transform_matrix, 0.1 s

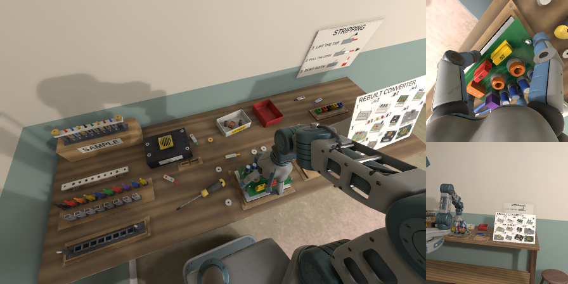R 233 377 74, 0 0 -100, 3 100 0, 114, tips 0 -56 160, 98 0 156, 0 77 161, -98 0 155. Base. Head 70 58. Camera -36 228 696, 18 50 -85, 94 -34 0
matrix: -0.999 0.033 -0.001 0.233 0.033 0.999 -0.003 0.377 0.001 -0.003 -1.000 0.074; gripper: 0.114; thumb: 0.000 -0.056 0.160; index: 0.098 0.000 0.156; middle: 0.000 0.077 0.161; ring: -0.098 0.000 0.155
base: 0.000 0.000 0.000
head: 1.220 1.012

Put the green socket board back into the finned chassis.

matrix: -0.999 0.033 0.000 0.233 0.033 0.999 -0.001 0.377 0.000 -0.001 -1.000 0.059; gripper: 0.099; thumb: 0.000 -0.042 0.159; index: 0.083 0.002 0.161; middle: 0.000 0.062 0.163; ring: -0.083 0.002 0.161
head: 1.219 1.012
